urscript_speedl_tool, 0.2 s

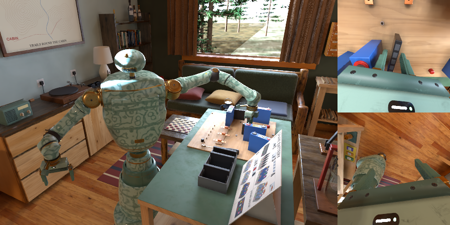R -554 752 875, -3 100 9, -97 0 -26, 110. L 524 715 1335, 0 100 -1, 61 1 79, 35. Base. Camera 802, -1 41 91, 100 2 0

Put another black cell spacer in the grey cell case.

speedl(in_tool([0.000, 0.000, 0.000, 0.00, 0.00, 0.00]), a=5) # right
rq_move(0) # right
speedl(in_tool([0.002, 0.001, 0.001, 0.00, 0.00, 0.00]), a=5) # left
rq_move(255) # left
set_base([0.000, 0.000, 0.00])
